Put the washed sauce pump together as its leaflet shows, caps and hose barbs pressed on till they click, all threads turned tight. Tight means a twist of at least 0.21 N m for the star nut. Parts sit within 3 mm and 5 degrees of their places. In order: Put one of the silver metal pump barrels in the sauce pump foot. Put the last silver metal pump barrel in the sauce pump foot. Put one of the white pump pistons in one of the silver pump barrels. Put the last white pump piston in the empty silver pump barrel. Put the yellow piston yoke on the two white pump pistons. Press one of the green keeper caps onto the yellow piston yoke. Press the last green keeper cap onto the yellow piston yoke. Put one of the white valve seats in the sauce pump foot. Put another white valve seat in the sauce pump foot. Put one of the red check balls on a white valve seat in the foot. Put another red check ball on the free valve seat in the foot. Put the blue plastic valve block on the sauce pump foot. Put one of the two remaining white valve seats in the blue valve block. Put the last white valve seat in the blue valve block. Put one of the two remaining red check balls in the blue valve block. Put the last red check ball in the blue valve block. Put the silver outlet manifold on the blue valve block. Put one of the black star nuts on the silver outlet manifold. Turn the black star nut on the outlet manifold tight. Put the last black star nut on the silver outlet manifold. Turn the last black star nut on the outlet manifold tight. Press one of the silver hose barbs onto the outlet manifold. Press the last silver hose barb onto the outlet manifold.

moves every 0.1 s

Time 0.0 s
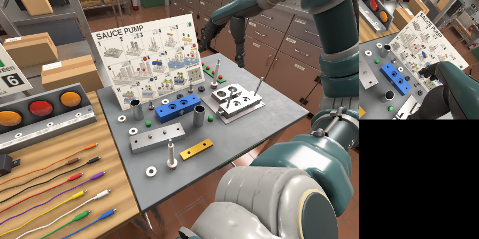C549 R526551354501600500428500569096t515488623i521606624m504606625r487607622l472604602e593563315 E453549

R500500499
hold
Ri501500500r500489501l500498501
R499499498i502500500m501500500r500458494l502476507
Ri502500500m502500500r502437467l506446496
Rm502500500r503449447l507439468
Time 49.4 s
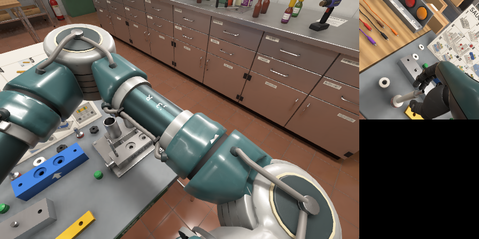C549 R416594249500600500413500548025t515527624i524567626m507567625r490540566l479539560e461536317 E453549

Rt500504500i500494500m500495500
R501500499t500504500m500495500
Rt500504500i500494500m500495500
Rt500503500i500494500m500495500
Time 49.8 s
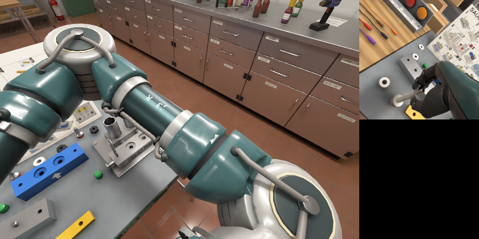C549 R416594249500600500413500548014t515531624i524560626m507561625r490540566l479539560e461536317 E453549

Rt500503500i500494500m500495500
Rt500501500i500494500m500495500
Rt500499500i500499499m500495500
Rm500495500
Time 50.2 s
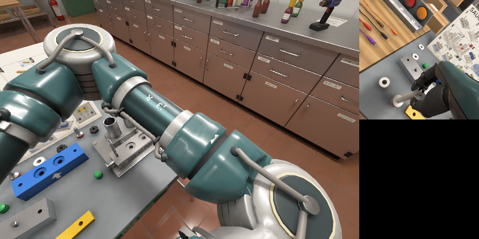C549 R416594249500600500413500548010t515530625i524557626m507555626r490540566l479539560e461536317 E453549

Rt500502500i499497499m500499500
Rt501507499i499494499m500499499r500500499l500500499
Rt501511497i499492498m499498498r500500497l500500497
R500498499t502513496i498492497m499496497l501500497
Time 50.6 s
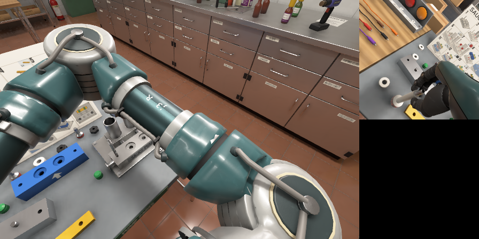C549 R416594249500600500413500549006t514533624i525556626m506552624r490540564l479539558e461536317 E453549

R500491499i498492497r500500497e502493499
R501481499i497490497m500498499r500500497l501501497e505487502
R502468502e509482504
R503458507t503508498r500500497l500500498
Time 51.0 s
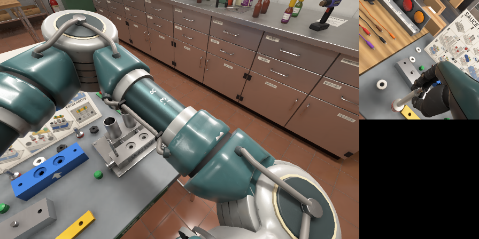C549 R416585250500600500413500549004t513534624i524556627m506550623r490540561l479540555e463531317 E453549

R506454518t504506499i498491497m500501501r500500497l500500498
R509457528500499500500t504508498i498490496l500500498
R513467539t504510497m500499500r500501498l500501498
R515477546t504511497r499501498
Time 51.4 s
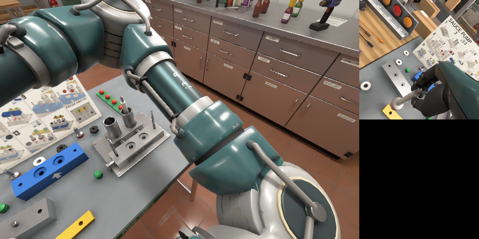C549 R420569263500600500412500548004t514533624i525556626m506550623r491540558l479540552e474525325 E453549

R516487551l500501499e547505536
R515493552i497490496r499501499l500501499e549509534
R516496552e550513531
R516497552501500500500e551515527
